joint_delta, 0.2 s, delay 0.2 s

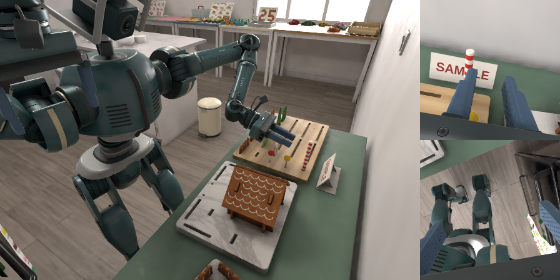R joints 157 56 -106 112 -39 112 -118, 270 -239 393, 0 0 -100, 0 -100 0, 110. L joints 118 65 -146 137 -6 -74 114, 484 302 141, 95 16 -28, 16 -99 -4, 30. Torso joints 364. Base. Camera 700 -355 573, -53 64 -55, 77 64 -1

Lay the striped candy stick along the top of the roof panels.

R500500500501500500500500 L388583586409407633500500
